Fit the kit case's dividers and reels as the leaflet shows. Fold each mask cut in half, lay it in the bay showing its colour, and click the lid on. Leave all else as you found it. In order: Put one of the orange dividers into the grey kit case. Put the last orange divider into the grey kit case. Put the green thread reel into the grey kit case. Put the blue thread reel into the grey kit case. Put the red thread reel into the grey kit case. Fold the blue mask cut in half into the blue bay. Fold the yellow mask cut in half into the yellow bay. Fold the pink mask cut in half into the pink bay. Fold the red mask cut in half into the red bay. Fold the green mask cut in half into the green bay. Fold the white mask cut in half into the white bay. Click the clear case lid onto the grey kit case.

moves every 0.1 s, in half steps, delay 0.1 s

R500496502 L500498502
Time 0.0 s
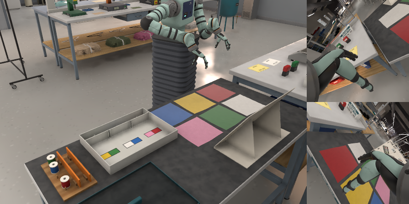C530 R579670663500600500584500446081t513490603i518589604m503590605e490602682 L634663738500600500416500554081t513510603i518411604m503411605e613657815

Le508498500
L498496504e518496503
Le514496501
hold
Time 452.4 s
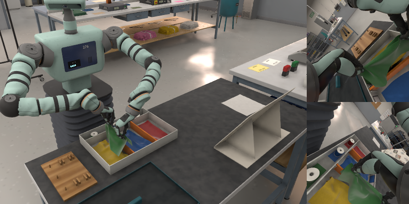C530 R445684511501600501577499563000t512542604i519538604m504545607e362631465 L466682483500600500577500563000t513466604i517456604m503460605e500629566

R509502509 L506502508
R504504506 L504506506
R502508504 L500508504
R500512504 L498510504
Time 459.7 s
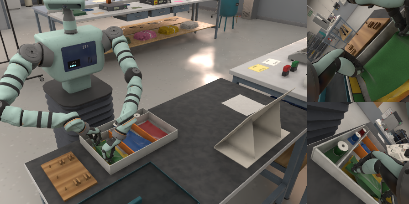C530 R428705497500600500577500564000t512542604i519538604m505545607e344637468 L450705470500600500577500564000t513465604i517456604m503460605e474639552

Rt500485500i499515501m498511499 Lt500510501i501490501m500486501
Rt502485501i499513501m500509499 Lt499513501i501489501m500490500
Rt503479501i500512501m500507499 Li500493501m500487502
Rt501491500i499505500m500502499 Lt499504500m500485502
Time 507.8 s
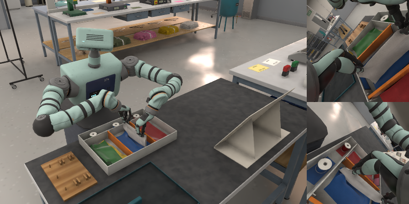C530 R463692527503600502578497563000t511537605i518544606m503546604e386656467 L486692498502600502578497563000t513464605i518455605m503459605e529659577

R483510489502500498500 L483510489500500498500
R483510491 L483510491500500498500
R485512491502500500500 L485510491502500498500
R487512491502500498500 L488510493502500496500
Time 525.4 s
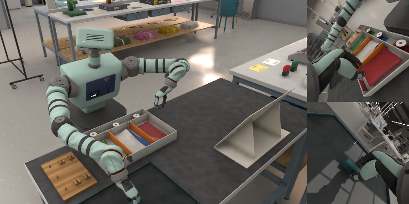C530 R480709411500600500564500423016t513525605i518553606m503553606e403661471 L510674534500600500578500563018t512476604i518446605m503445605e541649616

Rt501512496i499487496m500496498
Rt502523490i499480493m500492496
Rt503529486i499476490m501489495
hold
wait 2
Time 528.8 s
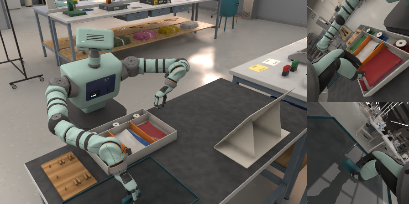C530 R480701412500600500564500423012t513527604i516551606m504552605e401657470 L510674534500600500578500563018t512476604i518446605m503445605e541649616

R493470516502500498500e490490499
R491466521502500496500e484490495
R490460527502500496500
R488460533504502496500 L498498502
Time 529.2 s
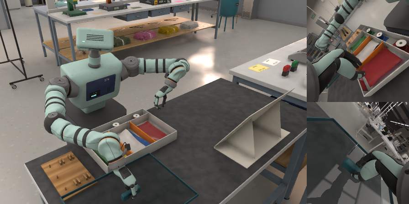C530 R479696415502600501564499423012t513527604i516551606m504552605e397654469 L510674534500600499578500563018t512476604i518446605m503445605e541649616

R488462539504502496500
R489470543502500496500
R487480547
R485486551
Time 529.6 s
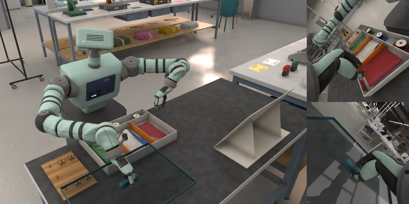C530 R477689422505600502563498422012t513527604i516551606m504552605e389650467 L510674534500600500578500563018t512476604i518446605m503445605e541650616

R487490553
R487492553
R487492555
R487492555
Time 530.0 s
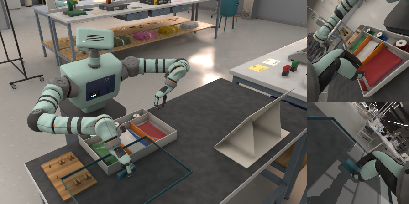C530 R474688433505600502563498422012t512527604i516551606m504552605e383649466 L510674534500600500578500563018t512476604i518446605m503445605e541650616

R487492555
R487492553
R487492555
R487492555
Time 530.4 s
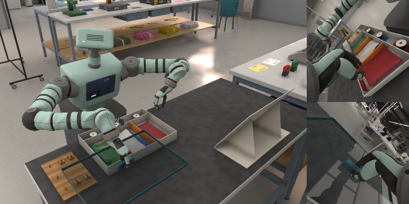C530 R471687445506600502563498422012t512527604i516551606m504552605e378647466 L510674534500600500578500563018t512476604i518446605m503445605e541650616

R487492555
R487492553
R487494553
R489494553
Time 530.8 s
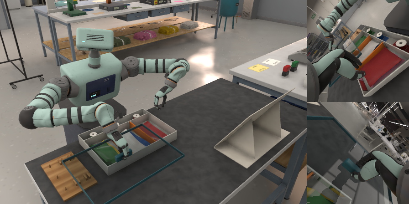C530 R468687457506600502563498422012t512527604i516551606m504552605e376645466 L510674534500600500578500563018t512476604i518446605m503445605e541650616

R491492547e504488502
R492492539e506488502
R492494529
R493494520
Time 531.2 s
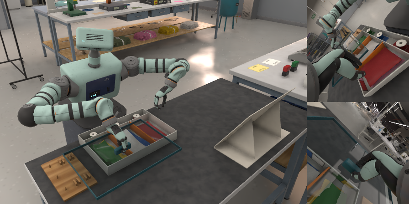C530 R466686467505600502563498422012t512527604i516551606m504552605e375642467 L510674534500600499578500563018t512476604i518446605m503445605e541649616

R497494512
hold
hold
hold
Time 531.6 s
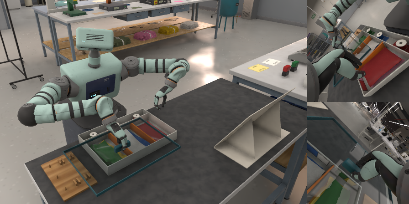C530 R466686469505600502563498422012t512527604i516551606m504552605e375642467 L510674534500600500578500563018t512476604i518446605m503445605e541650616

hold
hold
R498494500
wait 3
B494505500
B484515500
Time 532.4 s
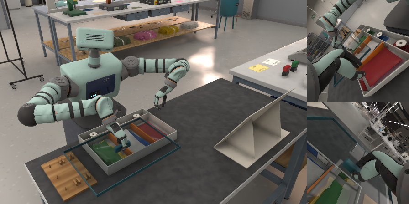C530 R466686469505600502563499422012t512527604i516551606m504552605e375642467 L510674534500600500578500563018t512476604i518446605m503445605e541650616

B474524500
B466531500
B460537499
R500494504 L500498504500500500500 B458539499
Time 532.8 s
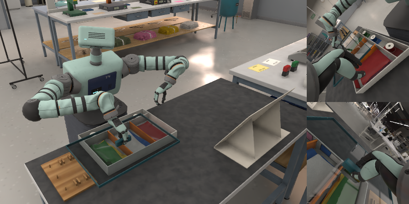C530 R466686483505600502563499423012t512527604i516551606m504552605e376642481 L510674548500600500578500563018t512476604i518446605m503445605e542649631

B459537500
B464533500
L498498496 B471527500
B480518500
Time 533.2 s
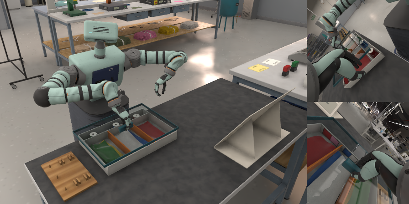C530 R467686508505600502563498422012t512527604i516551606m504552605e376642505 L511674573500600499578500563018t512476604i518446605m503445605e542650654

B491508500
hold
hold
Rt504529486i500477489m499490495
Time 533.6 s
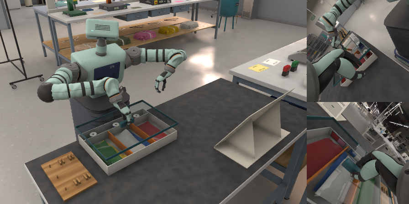C530 R467686515505600502563499422012t512527604i516551606m504552605e377642512 L511674580500600500578500563018t512476604i518446605m503445605e543650661

hold
hold
Ri498479491m500492497
hold
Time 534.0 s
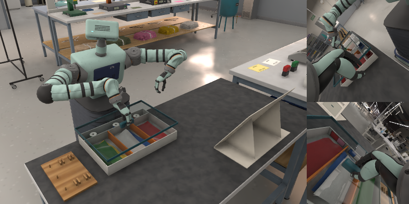C530 R467686515505600502563498422012t512527604i518551606m502552605e376642512 L511674580500600500578500563018t512476604i518446605m503445605e543649661

Ri497481492
Ri495483493
hold
R498496504t507529486i497481491m501490495
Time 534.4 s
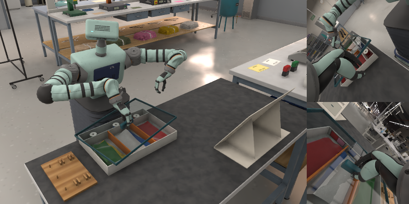C530 R467686514505600502563499422012t511527604i519550606m502553606e377642512 L511674579500600500578500563018t512476604i518446605m503445605e543650661

R498498502500502500500
R498500500
R500502502498502500500t503530486i492487495m501491496
R500506502498504502500i492491497m501490496
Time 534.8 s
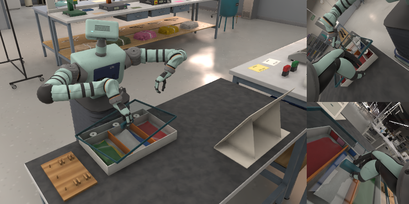C530 R467687514505600502562499422012t513525604i526547605m502553605e377642512 L511674579500600500578500563018t512476604i518446605m503445605e543649661

R498506502498504502500t507531486i493490496m501488495
R498506502498504500500t508530486i495484493
R498508502498504500500t507528487i496479491
R500508502498504502500t505527487i496477490
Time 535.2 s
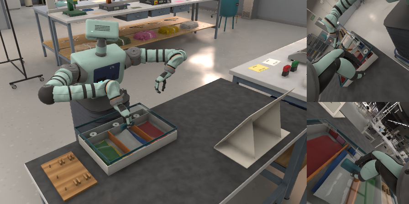C530 R467689514504600501560498420012t514528604i520552607m503554605e378643512 L511674579500600500578500563018t512476604i518446605m503445605e543649661

R500508502500504502500
R498506502500504502500t503527487i499475488m501491496
R498504502
R498500502498502500500t499528487i497476489m501494497
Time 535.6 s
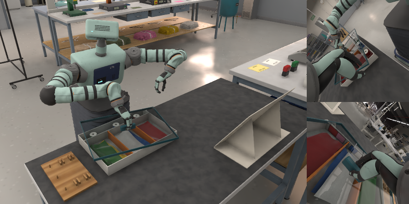C530 R467692514503600500558499418011t518528604i519552607m503550604e380644512 L511674579500600500578500563018t512476604i518446605m503445605e543650661

R498498502
Ri496478490m500492496
R498496502
hold
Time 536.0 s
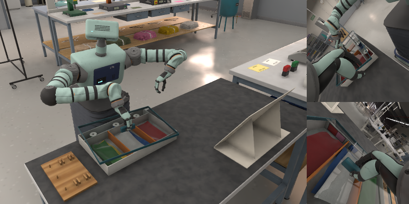C530 R467693514502600499557498418012t515527604i519552606m503552605e380645512 L511674579500600500578500563018t512476604i518446605m503445605e543649661

hold
Rt501529486i495480491
hold
hold
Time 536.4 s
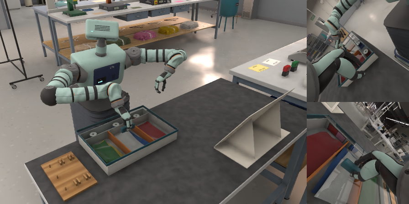C530 R467693514502600499557498418012t513527604i521551606m502553605e380645512 L511674579500600500578500563018t512476604i518446605m503445605e543649661

R498496502500498500500t504528487i497478490m502490496
hold
R498494502500498498500
R498494502500496498500
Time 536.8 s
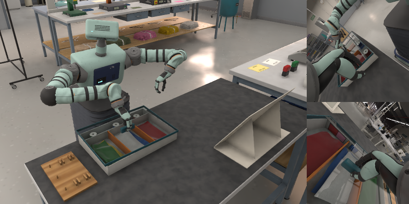C530 R467694514502600500558498418012t513527604i519551606m502553605e380645512 L511674579500600500578500563018t512476604i518446605m503445605e543650661

R498494502
R498494502500498498500
hold
R498494502500496500500
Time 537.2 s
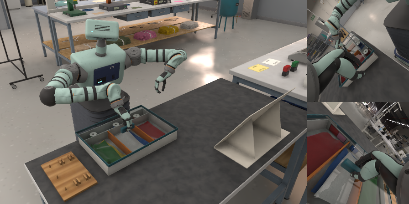C530 R467694514504600500559498420012t513527604i520551606m503553605e379645512 L511674579500600500578500563018t512476604i518446605m503445605e543649661

hold
R498494502500498498500
R498494502498498498500
R498494502498498500500
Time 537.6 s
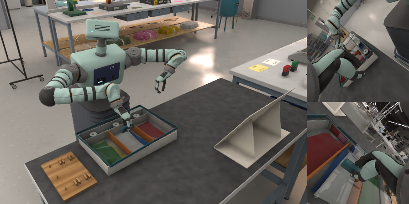C530 R467693514504600500561497421012t513527604i520551606m503553605e378646512 L511674579500600500578500563018t512476604i518446605m503445605e543650661

R498496502500498500500
R498494500500496498500
R498494500
R498496502500498500500
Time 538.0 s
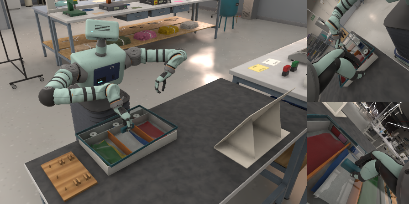C530 R467693514505600499563496422012t513527604i520551606m503553605e378646512 L511674579500600500578500563018t512476604i518446605m503445605e543650661

R498496502500498500500
R498494502500498498500
hold
R498494502500498500500t505529486m501489495
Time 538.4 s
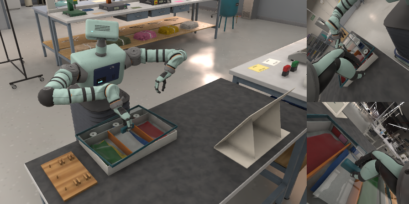C530 R467693514505600499564496423012t513527604i520551606m503553605e377646512 L511674579500600500578500563018t512476604i518446605m503445605e543650661

hold
hold
hold
hold
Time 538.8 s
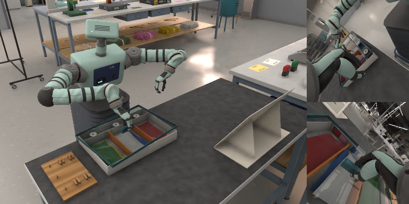C530 R467693514505600499565496424012t513527604i520551606m504553605e377646512 L511674579500600500578500563018t512476604i518446605m503445605e543650661

hold
hold
hold
hold
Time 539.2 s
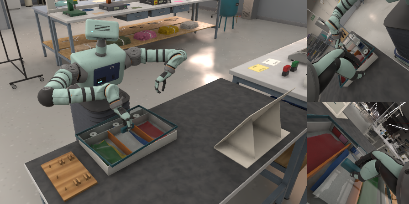C530 R467693514505600499565496424012t514527604i520551606m504553605e377646512 L511674579500600500578500563018t512476604i518446605m503445605e543650661

hold
hold
hold
hold
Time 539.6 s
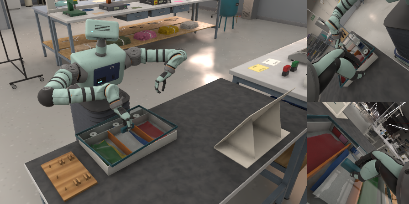C530 R467693514505600499565496424012t514527604i520551606m504553605e377646512 L511674579500600500578500563018t512476604i518446605m503445605e543650661

hold
hold
Ri496477489
hold
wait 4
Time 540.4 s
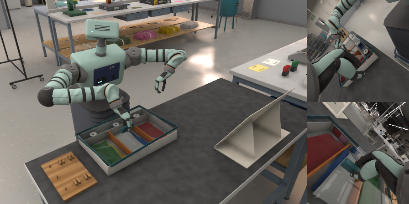C530 R467693514505600499565496424012t514527604i520551606m504552605e377646512 L511674579500600500578500563018t512476604i518446605m503445605e543650661

hold
hold
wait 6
R498496502500502498500
hold
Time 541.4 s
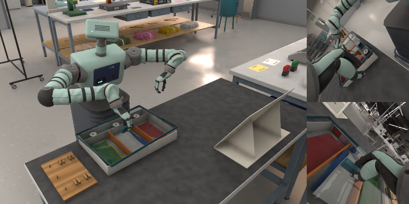C530 R467693514505600499564496424012t514527604i520551606m504552605e377646512 L511674579500600500578500563018t512476604i518446605m503445605e543650661

R498496502500502500500
hold
hold
R498494502500502498500
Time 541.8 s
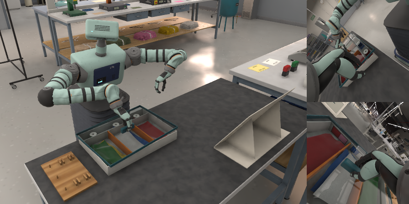C530 R467694514506600499563496423012t514527604i520551606m504552605e377646512 L511674579500600500578500563018t512476604i518446605m503445605e543650661

hold
R498494502500500500500
hold
hold
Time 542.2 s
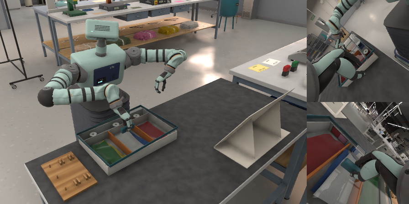C530 R467694514506600499563496422012t514527604i520551606m504552605e377646512 L511674579500600500578500563018t512476604i518446605m503445605e543650661

hold
hold
R498496500500502500500
hold
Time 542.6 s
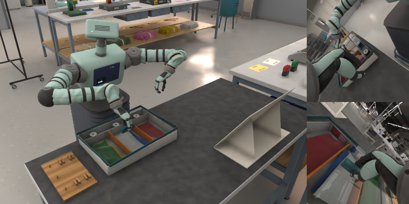C530 R467694514506600499563496422012t514527604i520551606m504552605e377646512 L511674579500600500578500563018t512476604i518446605m503445605e543650661

R500496502502502500500
hold
R498494502500502500500
R498494502
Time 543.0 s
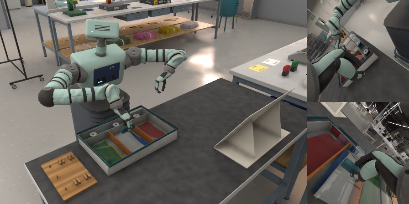C530 R467694514506600500562497421012t514527604i520551606m504552605e377646512 L511674579500600500578500563018t512476604i518446605m503445605e543650661

hold
hold
hold
R498496502
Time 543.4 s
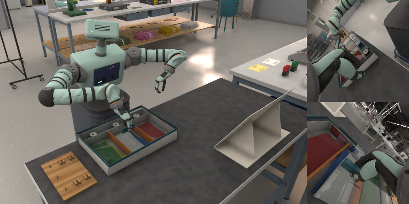C530 R467694514506600500561497421012t514527604i520551606m504552605e378646512 L511674579500600500578500563018t512476604i518446605m503445605e543650661

R498496502500502500500
hold
R498496502500502502500
Rt505529486i497476488
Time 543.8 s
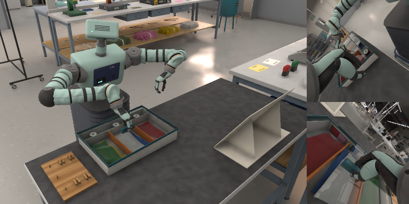C530 R467694514505600500561497420012t514527604i520551606m504552605e378646512 L511674579500600500578500563018t512476604i518446605m503445605e543650661

R498494502498502500500
R498494502
hold
hold
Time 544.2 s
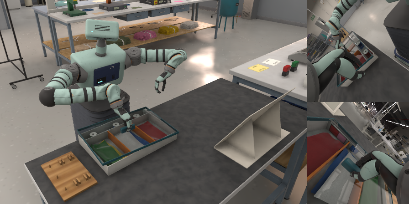C530 R467694514505600499560497420012t515527604i517551606m503551605e378646512 L511674579500600500578500563018t512476604i518446605m503445605e543649661

hold
Rt501530486i500477489m501493497
hold
R498496502500498498500
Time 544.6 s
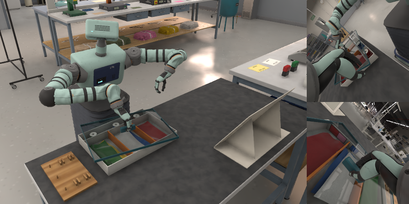C530 R467694514505600499560497420011t517527604i516551606m504550604e378646512 L511674579500600500578500563018t512476604i518446605m503445605e543650661

hold
R498496502502498500500
Rt499529486m500494497
hold
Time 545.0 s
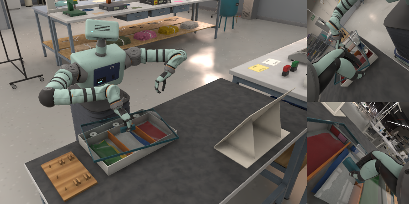C530 R467695514505600500561497421011t517527604i515551606m504550604e378647512 L511674579500600500578500563018t512476604i518446605m503445605e543650661

hold
R500492504
R500488508502500498500
R499486510506500498500
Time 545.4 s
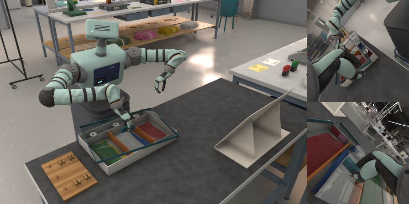C530 R467694515506600501561497421012t515527604i515551606m504550604e378647512 L511674579500600500578500563018t512476604i518446605m503445605e543650661

R499484510508502498500
R501484512506502498500
R501484512506502498500t499529486i501477489
R501484510506502498500
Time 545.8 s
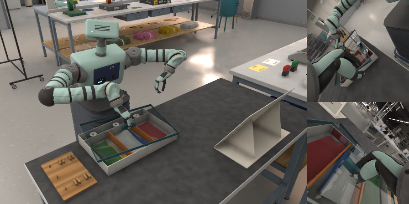C530 R468692517507600506560500420012t515527604i515551606m504550604e378645512 L511674579500600500578500563018t512476604i518446605m503445605e543649661

R498488508504500498500
hold
R498494502
hold
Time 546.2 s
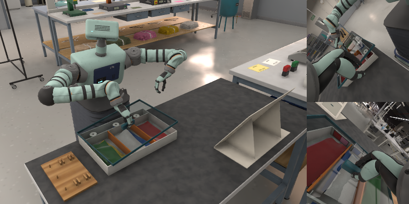C530 R468691518509599508560501420012t509527604i518550606m504553605e377645512 L511674579500600500578500563018t512476604i518446605m503445605e543650661

Rt507529487i498479490m500489496
Rt509526489i498481492
Rt511523491i498484493m499489496
Rt510521492i497486494m499490496
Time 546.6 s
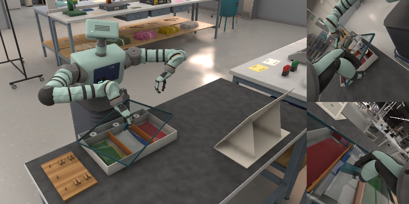C530 R468691518509599508560501420012t507527604i521548605m505554605e377645512 L511674579500600500578500563018t512476604i518446605m503445605e543650661

Rt510520493i497487494
Rt510519494i500488495m500492497
R498494502t508518494m500494498
Rm500496499
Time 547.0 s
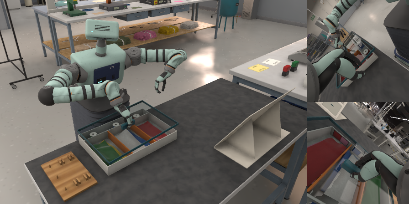C530 R468691518508599508560502420013t513525605i518550606m504551605e377645512 L511674579500600500578500563018t512476604i518446605m503445605e543650661

Rt502518494m500498499
Rt500517495
Ri499486495
R498496500t499516495
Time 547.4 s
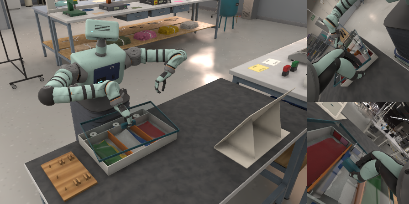C530 R468691518508599508560502420013t515525605i517551606m504551604e378645512 L511674579500600500578500563018t512476604i518446605m503445605e543650661

hold
R498498498498498500500
R498498496i500488495
R498500496496496500500
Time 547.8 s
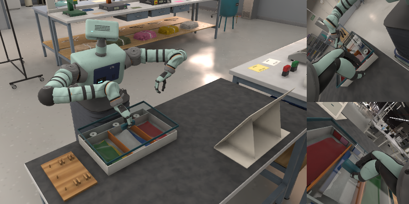C530 R468691517508599508560501420013t512525605i517551606m504552605e377645512 L511674579500600500578500563018t512476604i518446605m503445605e543649661

R498502494496496502500
R496502494498496502500
R496500494496496502500
R498500494496496502500
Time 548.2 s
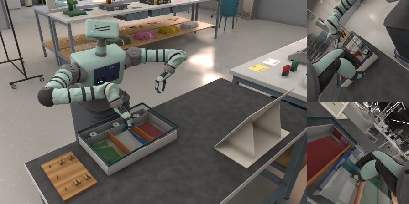C530 R467693516507600506563500422013t512526605i517551606m504552605e377646512 L511674579500600500578500563018t512476604i518446605m503445605e543650661

R498502494496496500500
R498502496496496500500
R498502496498496500500t503516494
R498504498
